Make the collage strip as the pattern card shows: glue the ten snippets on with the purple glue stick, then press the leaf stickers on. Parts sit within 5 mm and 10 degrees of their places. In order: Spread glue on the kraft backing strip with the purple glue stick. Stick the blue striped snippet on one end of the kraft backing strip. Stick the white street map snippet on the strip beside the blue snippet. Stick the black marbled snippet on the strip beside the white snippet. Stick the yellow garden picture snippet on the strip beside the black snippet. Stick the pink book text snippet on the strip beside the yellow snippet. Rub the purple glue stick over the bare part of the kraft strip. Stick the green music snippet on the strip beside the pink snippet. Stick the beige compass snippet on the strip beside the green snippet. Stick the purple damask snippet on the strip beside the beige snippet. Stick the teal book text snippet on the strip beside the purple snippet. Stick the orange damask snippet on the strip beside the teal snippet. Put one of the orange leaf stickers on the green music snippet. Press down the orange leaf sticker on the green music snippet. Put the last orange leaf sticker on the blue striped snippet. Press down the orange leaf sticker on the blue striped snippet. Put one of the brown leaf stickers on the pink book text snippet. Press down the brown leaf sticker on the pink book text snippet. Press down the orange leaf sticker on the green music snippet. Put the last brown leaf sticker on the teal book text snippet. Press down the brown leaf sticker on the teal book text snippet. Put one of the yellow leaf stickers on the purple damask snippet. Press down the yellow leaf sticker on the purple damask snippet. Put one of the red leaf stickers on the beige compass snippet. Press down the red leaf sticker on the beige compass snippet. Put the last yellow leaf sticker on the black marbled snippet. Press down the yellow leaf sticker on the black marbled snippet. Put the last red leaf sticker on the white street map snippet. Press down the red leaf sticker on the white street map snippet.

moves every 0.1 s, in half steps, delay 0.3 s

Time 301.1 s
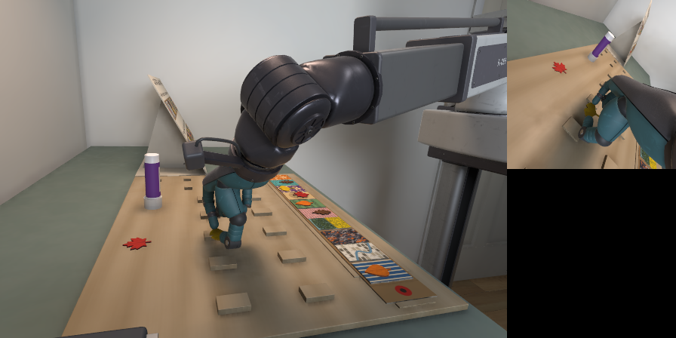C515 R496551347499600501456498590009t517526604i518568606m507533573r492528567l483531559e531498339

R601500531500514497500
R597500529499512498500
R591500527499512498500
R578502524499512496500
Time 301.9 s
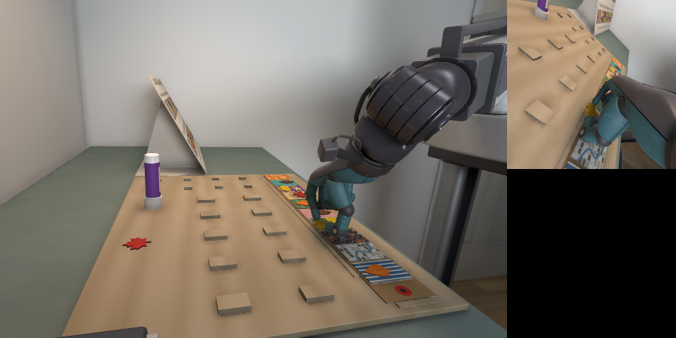C515 R535551359499600500472500596009t517526604i518568606m507533573r492528567l483531559e563497350

hold
hold
R496498501500500500500
hold
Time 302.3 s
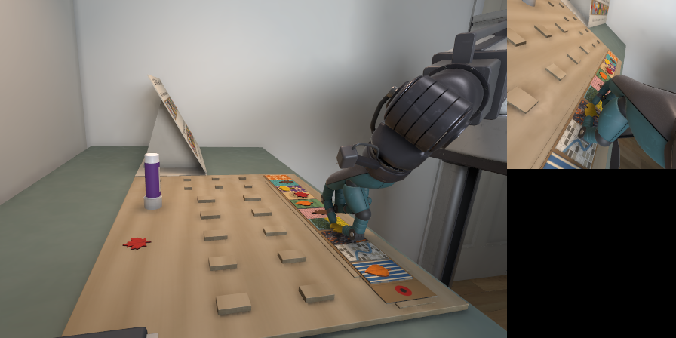C515 R539553360500600500474500596009t517526604i518568606m507533573r492528567l483531559e567498352

R498500501
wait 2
R496508498
R496516495500498500500
R496518495
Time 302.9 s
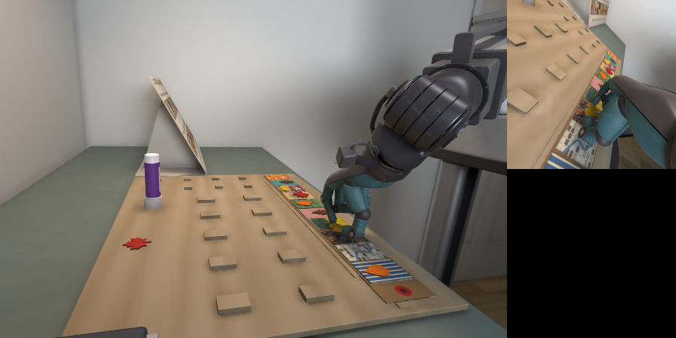C515 R539553360500600500474500596009t517526604i518568606m507533573r492528567l483531559e566498351

R497514500
hold
hold
hold
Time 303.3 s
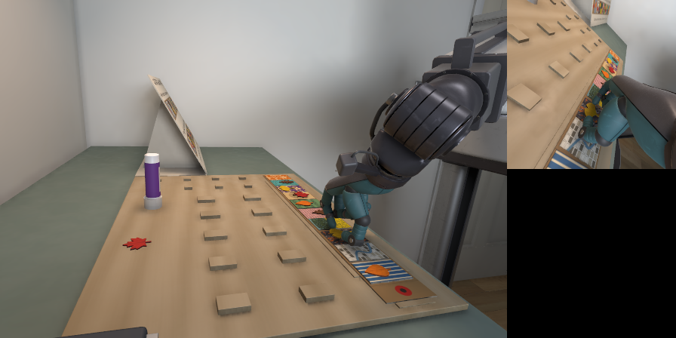C515 R539556359500600500473500596009t517526604i518568606m507533573r492528567l483531559e566501351

Rt500502499i500497499r500500499
Rt500500501i500500499r500499500
Rt500499500i500501500r499500500
Rr500500499
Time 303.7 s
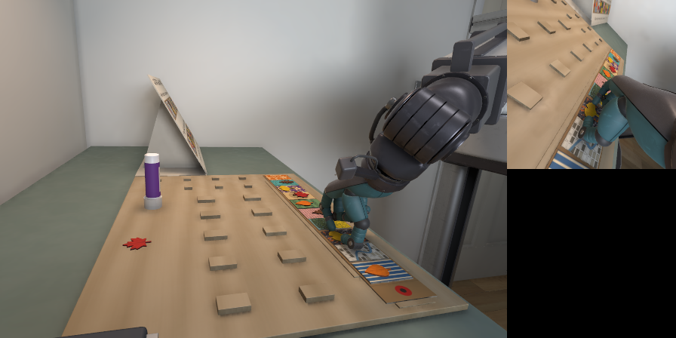C515 R538557359500600500473500596009t517526605i518568605m507533573r492528567l483531559e566501351

Rt500498499i500503500m500500502r500501501l500500502
Rt499496500i499505500m500501506r500501503
Rt499496501i499506500m499502509l499500502
Rm499503509r500501503l500499506
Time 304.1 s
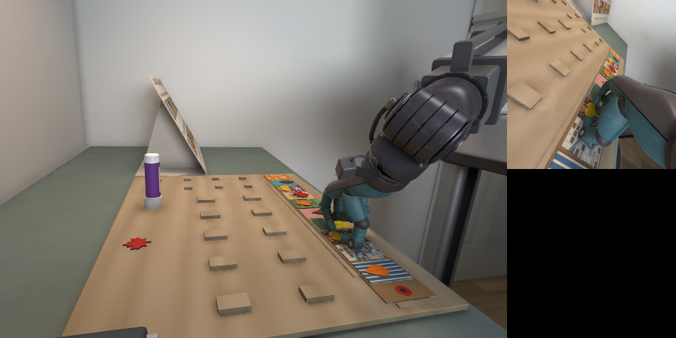C515 R539557359500600500473500596010t517525605i518569605m507533573r492528568l483531559e566501351

Rt500499500m499503507r500501503l500500506
Rm500501503r500501503l500500505
R499496496496500498500m500501503r500501503
R502488489490500497500r500501503l500501503
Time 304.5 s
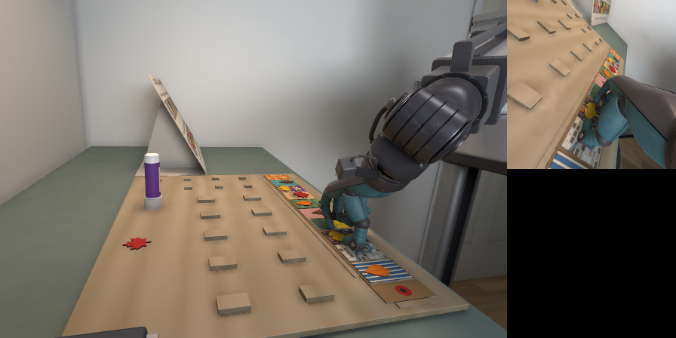C515 R539557359500600500473500596019t517521605i517575605m506535583r492529572l483530564e566501351

R507482480485500496500r499501503
R511484472478500494500l500501502
R509490473478500494500r500500501l500501502
Rl500501502
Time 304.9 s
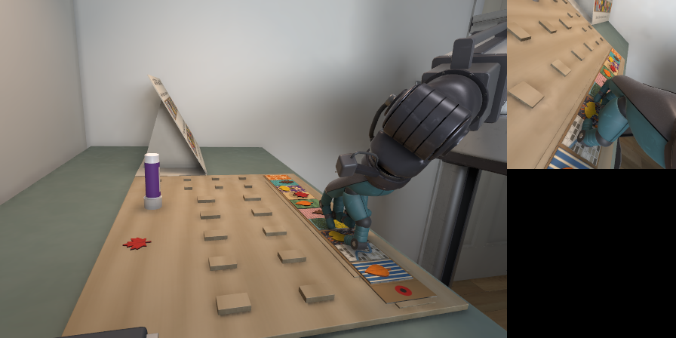C515 R539555357501600496473504596019t517521605i517575605m506536586r492531577l482531568e567498351

R499500496l500501502
hold
R498500501
hold
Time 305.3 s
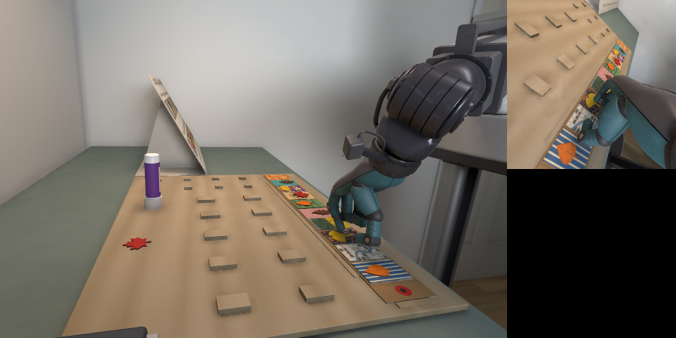C515 R541553352504599485473515595019t517521605i517575605m506536586r491531578l482532569e567495352

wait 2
R498508501
R500514503
R498516501
R498514501
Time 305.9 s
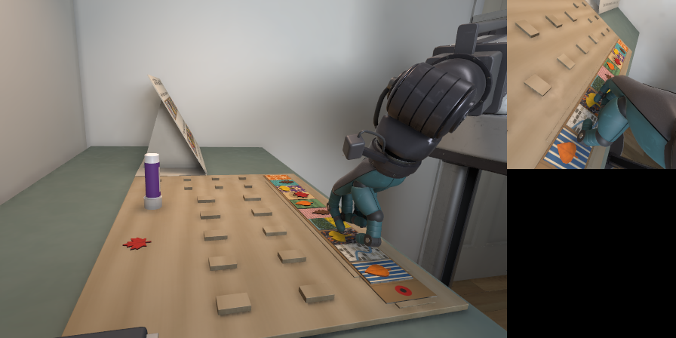C515 R541554352504599485473516595019t517521605i517575605m506536586r492531579l482532570e567495352

R498512501
R497510500
hold
Ri500502503
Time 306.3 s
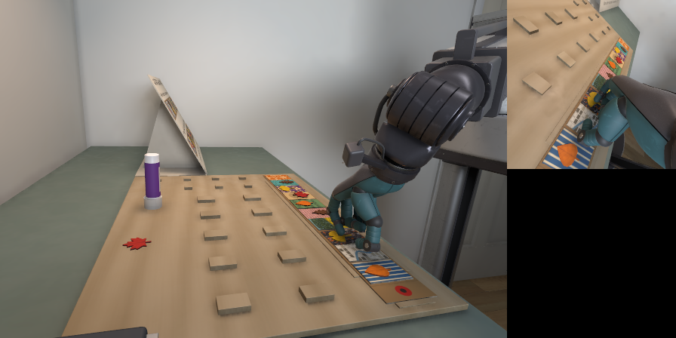C515 R541556353504599485473515595019t517521605i517574603m506536586r492531579l482532570e567497352

Ri499502503
Ri499503504
R499506498t500499501i499504504
R499498498i499505504
R496488498i499505503
R486482501499498498500i499505502
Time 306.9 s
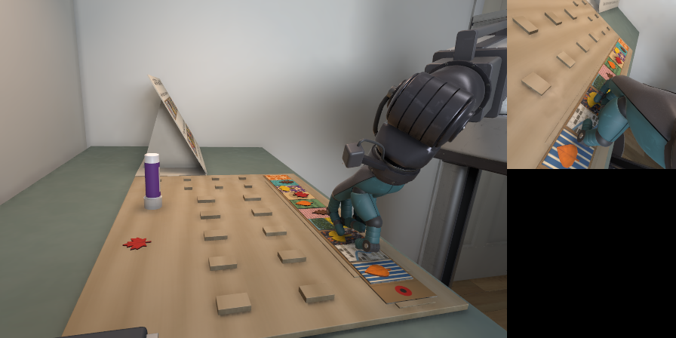C515 R541556353503599486473515595019t517521605i517574604m506536586r492531579l482532570e567497352

R471478502i500501500
R446484498503496500500i500498499
R424492495504494502500i501498498
R402500494506494501500i500498498
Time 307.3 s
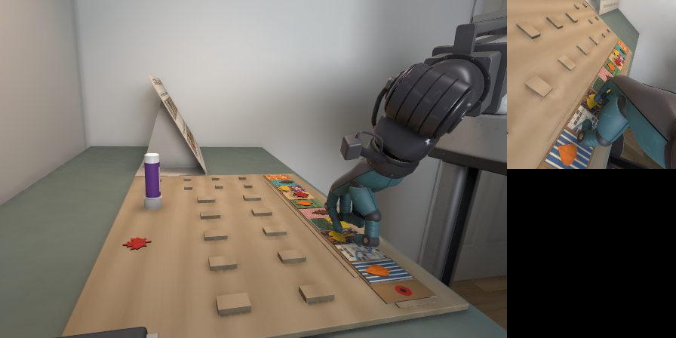C515 R539552352504599485472515595022t517520606i516579607m506536586r492531579l482532570e565494352

R391500495507492502500
R384500495508492504500
R382500494506492505500
R382502494506492505500
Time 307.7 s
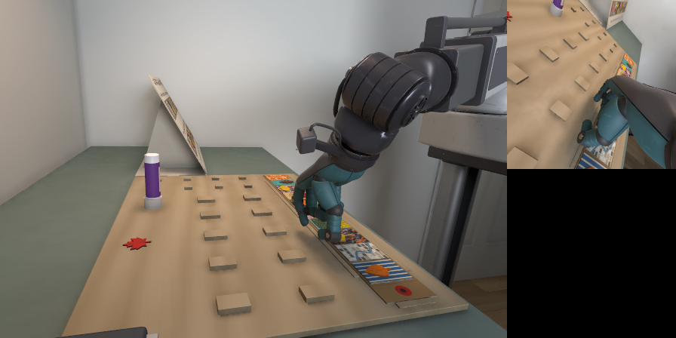C515 R520551351504599490468511594021t517520606i516576605m506536586r492531579l482532570e549495348

R382500494508492504500
R382500494508492504500
R382500494506492505500
R386502496506492505500
